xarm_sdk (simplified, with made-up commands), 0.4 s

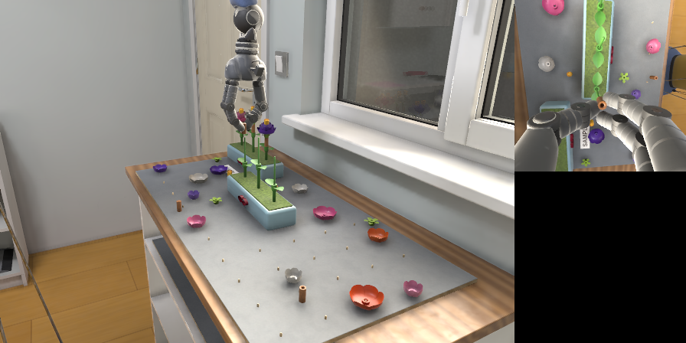R 728 8 213, -9 -5 -99, -99 7 9, 0, tips 0 -12 176, 15 13 179, -15 5 176. Base. Camera 262 -943 469, 44 83 -35, 88 -47 0
arm.set_servo_cartesian([728.5, 8.2, 213.1, 174.9, -3.2, -93.9])
arm.set_gripper_position(0)
arm.move_thumb(0.0, -11.6, 175.9)
arm.move_index(15.2, 12.8, 178.8)
arm.move_middle(-15.2, 5.5, 175.6)
base.move(0.0, 0.0, 0.0)

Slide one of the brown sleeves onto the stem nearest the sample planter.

arm.set_servo_cartesian([730.4, 7.6, 207.2, 173.7, -5.3, -93.9])
arm.move_thumb(0.0, -5.4, 172.7)
arm.move_index(15.2, 3.7, 175.6)
arm.move_middle(-15.2, 5.1, 175.4)
